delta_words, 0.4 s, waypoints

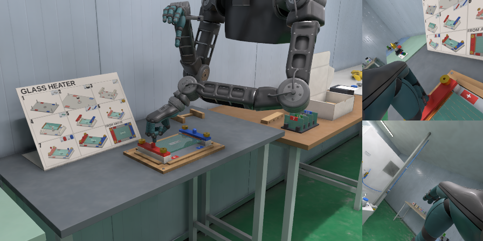R -20 96 1232, -11 70 -70, -9 -71 -70, 96, tips 15 -12 123, 21 106 124, 4 106 125, -13 107 122. L -97 468 1199, -14 99 -6, 89 15 43, 0, tips 21 -44 80, 18 -44 123, 6 -44 74, -10 -40 66. Base. Camera 546, 0 31 95, 100 0 0

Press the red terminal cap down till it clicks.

R away 1 L right 6 down 22 away 1 tipright 1t500499500i499497501m500500500r500500500 B500500500
